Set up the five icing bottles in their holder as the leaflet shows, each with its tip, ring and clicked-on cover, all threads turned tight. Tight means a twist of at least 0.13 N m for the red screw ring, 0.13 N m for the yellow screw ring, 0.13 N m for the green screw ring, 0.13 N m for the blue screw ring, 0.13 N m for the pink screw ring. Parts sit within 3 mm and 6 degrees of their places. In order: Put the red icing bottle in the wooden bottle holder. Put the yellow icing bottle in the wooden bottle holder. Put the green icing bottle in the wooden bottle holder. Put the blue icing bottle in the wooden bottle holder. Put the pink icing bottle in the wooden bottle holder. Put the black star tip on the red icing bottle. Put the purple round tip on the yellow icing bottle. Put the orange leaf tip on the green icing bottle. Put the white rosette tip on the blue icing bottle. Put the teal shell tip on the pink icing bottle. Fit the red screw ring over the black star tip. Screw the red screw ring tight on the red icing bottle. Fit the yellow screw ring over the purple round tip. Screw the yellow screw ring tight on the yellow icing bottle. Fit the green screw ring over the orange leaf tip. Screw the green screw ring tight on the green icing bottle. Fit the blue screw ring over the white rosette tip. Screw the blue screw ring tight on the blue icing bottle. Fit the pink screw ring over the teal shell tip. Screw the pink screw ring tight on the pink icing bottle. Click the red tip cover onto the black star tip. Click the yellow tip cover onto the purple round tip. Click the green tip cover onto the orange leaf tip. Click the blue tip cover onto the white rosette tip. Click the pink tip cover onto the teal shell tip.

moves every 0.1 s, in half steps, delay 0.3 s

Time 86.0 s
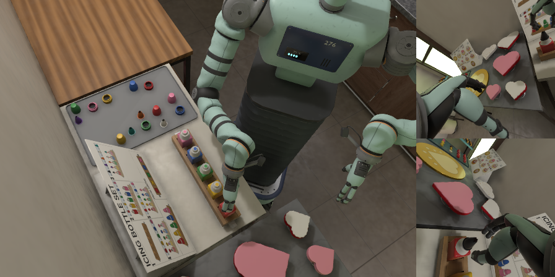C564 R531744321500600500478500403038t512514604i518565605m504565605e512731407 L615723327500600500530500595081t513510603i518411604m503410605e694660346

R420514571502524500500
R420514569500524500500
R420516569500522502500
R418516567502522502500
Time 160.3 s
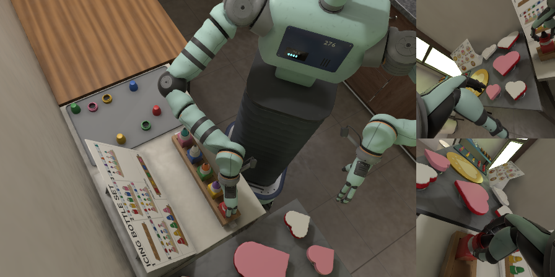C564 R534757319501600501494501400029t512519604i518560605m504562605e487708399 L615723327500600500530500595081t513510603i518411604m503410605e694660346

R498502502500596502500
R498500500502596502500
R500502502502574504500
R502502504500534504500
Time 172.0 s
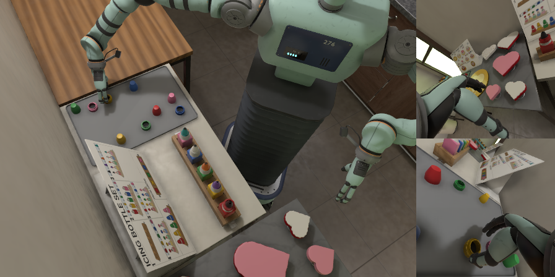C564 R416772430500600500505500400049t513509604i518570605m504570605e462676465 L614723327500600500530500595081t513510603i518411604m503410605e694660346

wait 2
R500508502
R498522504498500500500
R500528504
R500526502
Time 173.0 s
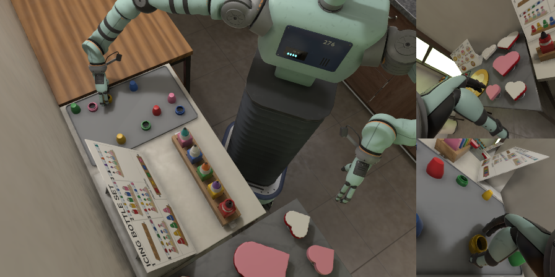C564 R416778430500600499505499400049t513509604i518570605m504570605e462684464 L614723327500600500530500595081t513510603i518411604m503410605e694660346

hold
hold
hold
Rt500506500i500495500m500494500
Rt500512500i500489500m500489500
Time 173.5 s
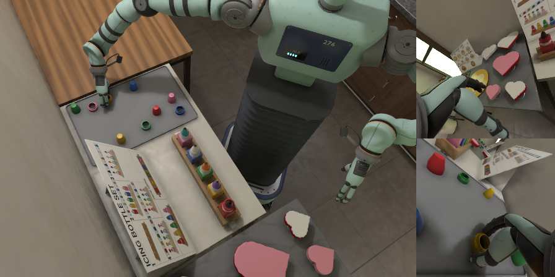C564 R416780430500600499505499400049t513509604i518570605m504570605e463686463 L614723327500600500530500595081t513510603i518411604m503410605e694660346

Rt500512500i500488500m500488500
Rt500501500i500498500m500498500
Rt500507499i499496499m500499499
Rt501520495i499489497m500496498
Rt503529490i499482494m500492497
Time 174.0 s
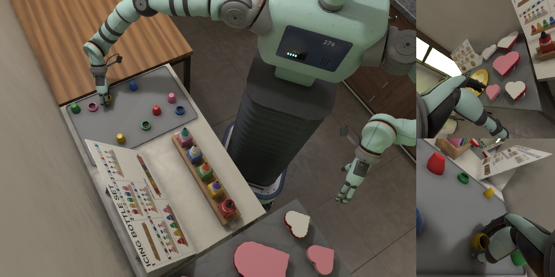C564 R416780430500600500505500400033t513516605i518561606m504561606e463686463 L614723327500600500530500595081t513510603i518411604m503410605e694660346

Rt503527491m500491497
R504482500t503528490i499480494m500488497
R508458496500498500500
R523446485500492500500
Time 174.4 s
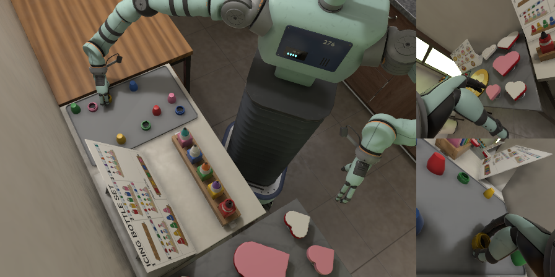C564 R416780430500600500505500400030t513519604i518561605m503562605e463686463 L614723327500600500530500595081t513510603i518411604m503410605e694660346

R544452467500482500500
R559462452500476500500
R570468440498472498500
R578470433498468498500
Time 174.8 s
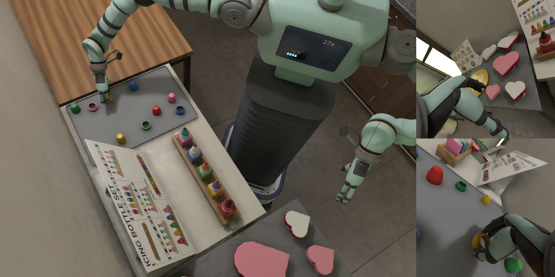C564 R419772427500600500509500400029t513519604i517561605m503561605e462677465 L614723327500600500530500595081t513510603i518411604m503410605e694660346

R580472433500466500500
R580472433500466498500
R580470433500468498500
R578470433500468500500t501528490
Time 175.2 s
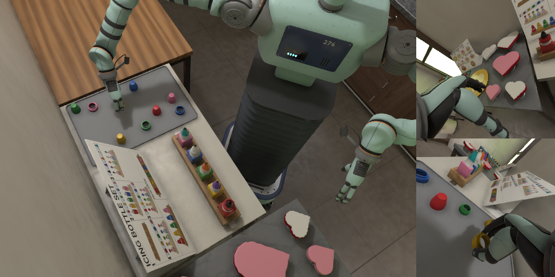C564 R434766414499600500531500405029t513519604i517561605m503561605e461667464 L614723327500600500530500595081t513510603i518411604m503410605e694660346

R578470433500468498500
R580472433500468498500
R580472433498466498500
R578472433498468498500
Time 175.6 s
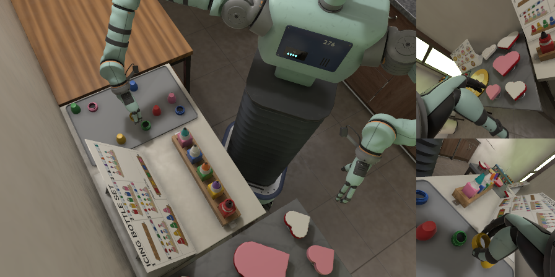C564 R451760399499600500553500415029t513519604i517561605m503561605e460662460 L614723327500600500530500595081t513510603i518411604m503410605e694660346

R578472435500468500500
R578470435500468500500
R578470433500468500500
R578472435500468500500
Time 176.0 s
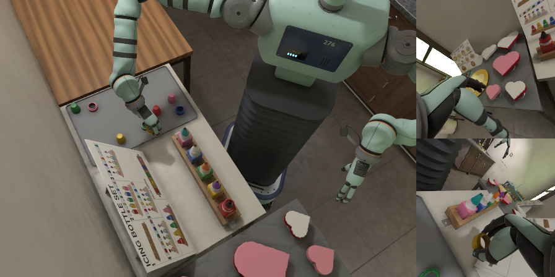C564 R468755384500600499573500431029t512519604i517561605m503561605e459664454 L614723327500600500530500595081t513510603i518411604m503410605e694660346

R578472435500468498500
R578472435500470498500
R576472435498470500500
R578472435498468500500
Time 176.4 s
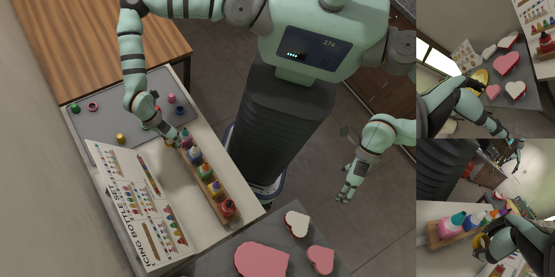C564 R485749369500600500587500452029t512519604i517561605m502561605e458668442 L614723327500600500530500595081t513510603i518411604m503410605e694660346

R578474435500468498500
R578476435500468500500
R580478435498468500500
R574484439498472500500
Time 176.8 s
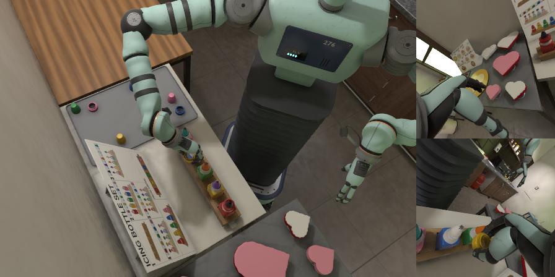C564 R502744354501600500597499474029t512519604i517561605m502561605e460674425 L614723327500600500530500595081t513510603i518411604m503410605e694660346

R563492448500476500500
R546504463498480500500
R527520480498488500500
R512522493
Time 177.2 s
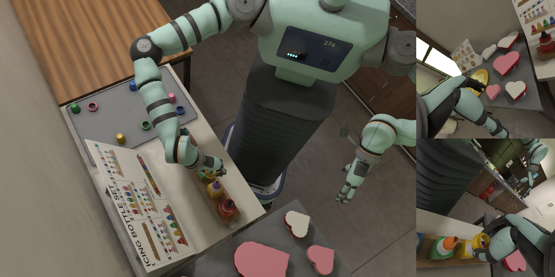C564 R519740339501600500600499497029t512519604i517561605m502561605e468677404 L614723327500600500530500595081t513510603i518411604m503410605e694660346

R504508500
hold
hold
R500498502
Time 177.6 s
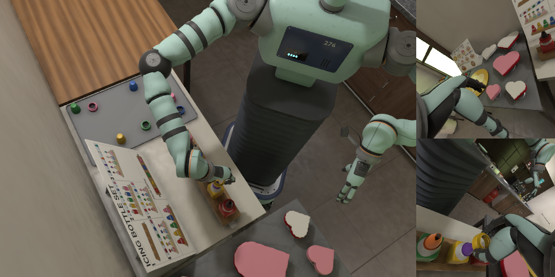C564 R524744335501600500600499505029t512519604i517561605m502561605e474680395 L615723327500600500530500595081t513510603i518411604m503410605e694660346

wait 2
R498498504
hold
R500498502500498500500
R500498502
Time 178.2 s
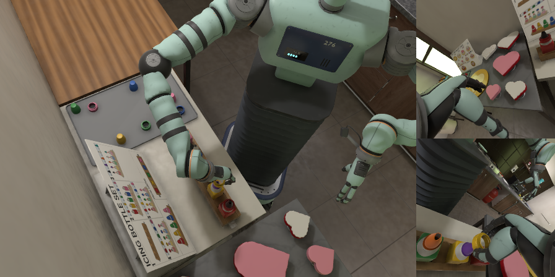C564 R524744335501600500600499505029t512519604i517561605m502561605e474680395 L614723327500600500530500595081t513510603i518411604m503410605e694660346

hold
hold
Rt501528490m502488495
hold
